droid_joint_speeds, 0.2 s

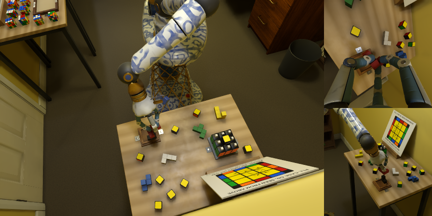R joints 153 -55 110 110 93 69 -46, 577 -116 121, 45 21 -87, 74 -63 24, 17, tips 0 -17 146, 11 7 144, -16 9 147. Torso joints 510. Camera 899 -56 879, -47 -2 -88, 9 99 -7

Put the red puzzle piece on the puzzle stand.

[0.02, -0.06, -0.01, 0.36, 0.30, -0.26, 0.17, 0.99, 0.000, 0.000, 0.000, 0.000, 0.000, 0.000, 0.000, 0.000, 0.000, 0.000]
